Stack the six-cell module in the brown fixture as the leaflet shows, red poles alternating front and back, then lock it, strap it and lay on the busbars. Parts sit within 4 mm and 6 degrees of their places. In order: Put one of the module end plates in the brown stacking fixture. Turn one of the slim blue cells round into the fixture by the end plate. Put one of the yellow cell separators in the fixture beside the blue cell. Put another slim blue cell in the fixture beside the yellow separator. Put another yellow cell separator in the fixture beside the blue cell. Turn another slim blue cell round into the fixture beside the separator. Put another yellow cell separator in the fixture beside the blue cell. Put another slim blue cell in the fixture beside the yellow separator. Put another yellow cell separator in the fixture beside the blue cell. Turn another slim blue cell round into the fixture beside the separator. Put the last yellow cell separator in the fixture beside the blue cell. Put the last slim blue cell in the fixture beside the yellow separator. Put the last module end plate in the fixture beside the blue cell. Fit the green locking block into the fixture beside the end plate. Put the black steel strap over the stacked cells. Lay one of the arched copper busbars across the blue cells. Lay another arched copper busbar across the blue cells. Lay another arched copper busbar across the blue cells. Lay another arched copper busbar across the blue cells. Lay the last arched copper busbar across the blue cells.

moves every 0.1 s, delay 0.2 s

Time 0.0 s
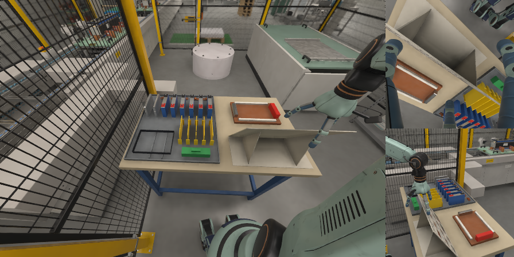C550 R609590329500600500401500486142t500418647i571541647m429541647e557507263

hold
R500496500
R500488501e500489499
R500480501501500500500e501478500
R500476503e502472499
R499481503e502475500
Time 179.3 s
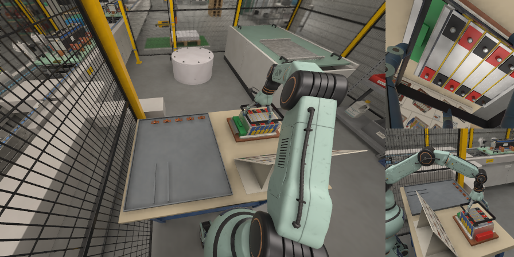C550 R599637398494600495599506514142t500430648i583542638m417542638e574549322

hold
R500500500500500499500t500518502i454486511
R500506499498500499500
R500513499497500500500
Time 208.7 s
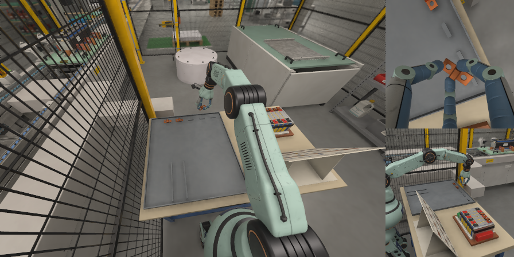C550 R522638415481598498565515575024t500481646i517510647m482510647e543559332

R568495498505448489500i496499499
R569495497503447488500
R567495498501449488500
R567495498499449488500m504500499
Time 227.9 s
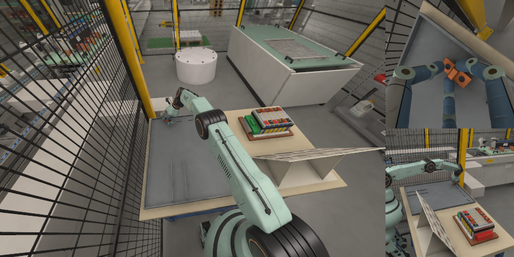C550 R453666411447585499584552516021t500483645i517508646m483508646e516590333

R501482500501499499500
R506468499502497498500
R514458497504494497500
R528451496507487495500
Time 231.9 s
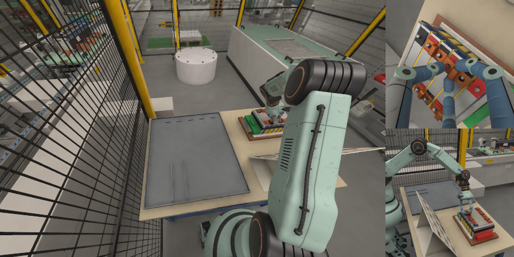C550 R626639387554584504417554483020t500484645i517508646m483508646e569538316

R500506500
R500505499
Rt500497500i498501499m502501499
R500501500t500491501i504504500m496505500
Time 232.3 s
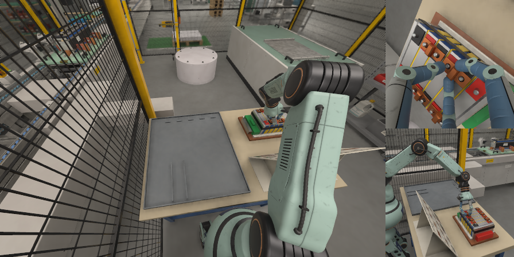C550 R626641387554584504417554483020t500484645i517508645m483508646e570539317

Rt500488502i507506501m493507501
Ri507506501m492507501
Rm492508502
Rt500498500m493507502
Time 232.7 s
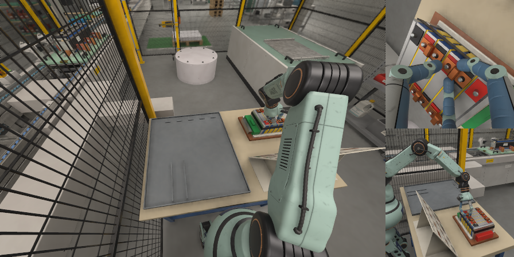C550 R626642387554584504417554483033t500474646i522512646m480510645e570539317

Ri502502501m493507502
R500501500m493507502
Rm493508502
hold
Rm494508503
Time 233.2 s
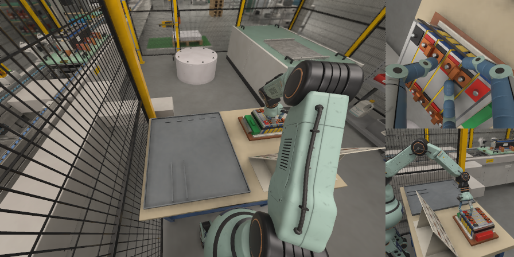C550 R626641387554584504417554483042t500471647i526515647m476513645e570539317

Ri499500500m494508503
R500501500
R500494500m493509503
R500485501500500501500
R500481502500500503500
R501479502499500506500m503497499
R502468504499500512500m505494499
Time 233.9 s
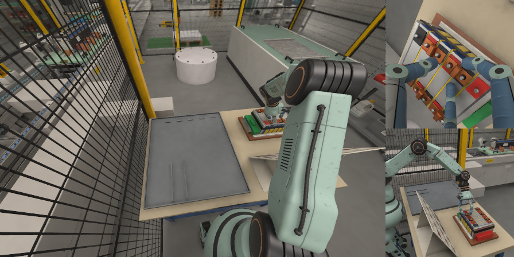C550 R626637387553585504417553483047t500471647i525515647m470521648e570537315

R502454507499500517500t500493500i506503500m500497498
R502444508498500521500t500482500i516509500m487505499
R502442508498500523500t500472500i525514500m477513499
R502444508498500522500
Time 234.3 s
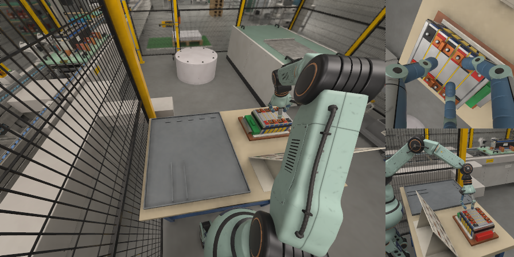C550 R626621389536593503408536483049t500468647i527516647m472517647e574535312

R503449507498500520500
R502463505499500515500
R501478503499499510500m498501500
R500490501t500499500
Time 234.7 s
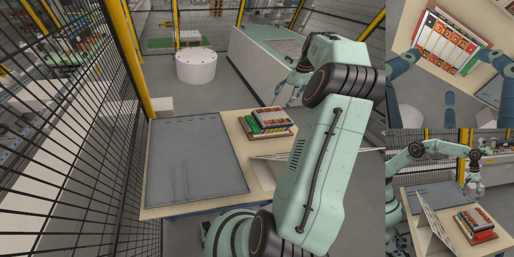C550 R626598392506600501402506482098t500443647i549529647m451529647e584544316

hold
hold
hold
hold
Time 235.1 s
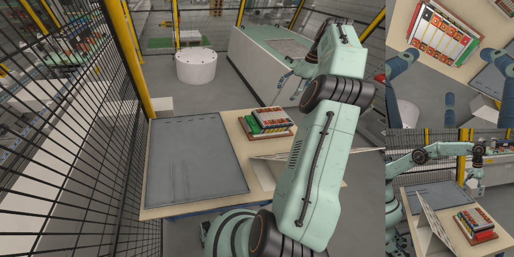C550 R626594393500600500402500481101t500442647i550529647m450530647e586548318

hold
hold
hold
hold
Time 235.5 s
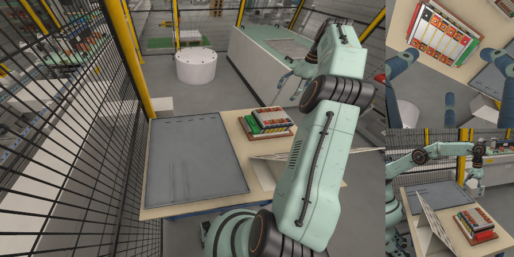C550 R626594393500600500402500482101t500442647i550529647m450530647e586548318

hold
hold
hold
hold
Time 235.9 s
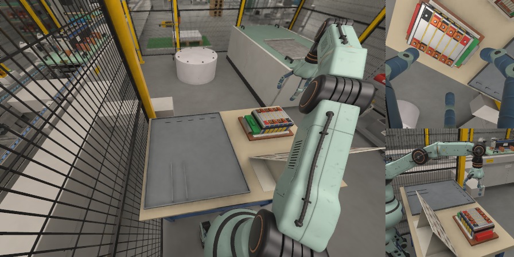C550 R626594393500600500402500482101t500442647i550529647m450530647e586548318

done
